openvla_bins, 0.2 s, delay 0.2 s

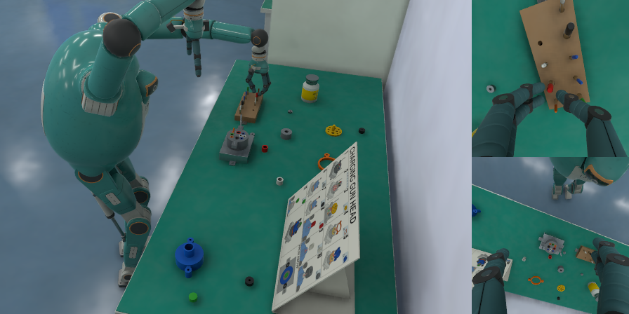R -131 -311 1415, -3 77 64, -19 -63 75, 126, tips 0 -75 146, 12 74 147, -12 74 147. L 95 -288 1902, 0 82 57, -86 -29 42, 17, tips 0 17 145, 12 -16 147, -12 -17 147. Base. Camera 1067, 3 -77 -64

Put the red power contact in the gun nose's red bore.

128 128 128 128 128 128 255 128 128 128 128 128 128 128 128 128 128 128 128 128 128 128 32 128 126 128 128 130 128 128 130 128 128 128 128
